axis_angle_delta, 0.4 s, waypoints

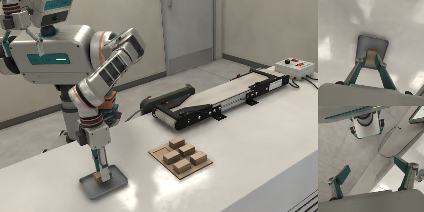R 343 6 1154, 0 0 -100, 0 100 0, 144. L 736 457 894, 0 0 -100, 71 71 0, 29. Camera 1432 829 1485, -87 -21 -44, -20 98 -8

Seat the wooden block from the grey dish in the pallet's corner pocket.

right position: 0.0 0.0 0.0; gripper: 14.4
left position: -5.5 4.8 4.7; gripper: 0.0
